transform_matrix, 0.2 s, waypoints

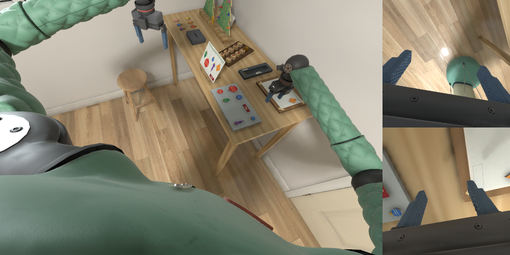R 799 -174 69, 0 -1 -100, 65 -76 1, 67. L 676 433 308, 0 0 -100, 0 -100 0, 110. Base. Head 22 60. Camera 125 28 720, 46 19 -87, 38 -93 0
right matrix: 0.757 0.654 0.002 0.799 0.654 -0.757 -0.005 -0.174 -0.002 0.005 -1.000 0.069; gripper: 0.067
left matrix: 1.000 -0.001 -0.002 0.676 -0.001 -1.000 -0.002 0.433 -0.002 0.002 -1.000 0.308; gripper: 0.110
base: 0.000 0.000 0.000
head: 0.386 1.046

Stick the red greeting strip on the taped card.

right matrix: 0.518 0.856 -0.002 0.785 0.856 -0.518 0.002 -0.151 0.001 -0.003 -1.000 0.071
left matrix: 1.000 0.000 -0.002 0.676 0.000 -1.000 -0.001 0.433 -0.002 0.001 -1.000 0.308
head: 0.384 1.045
